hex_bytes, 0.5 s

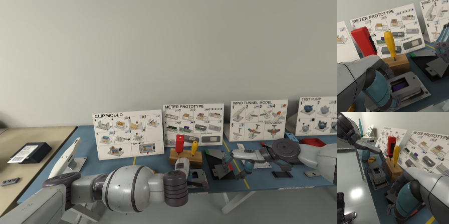R 329 601 269, -29 91 -31, -73 0 68, 34, tips 21 31 153, 30 85 154, 6 86 154. L 107 632 271, 31 95 4, 5 2 -100, 53, tips 22 -20 153, 30 -93 154, 6 -93 154. Base. Camera 689, 0 61 79, 100 0 0

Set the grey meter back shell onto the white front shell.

800800800800800800B678008008008008008008008008007EC808840800800800AD7800800800800800800800800800800800800
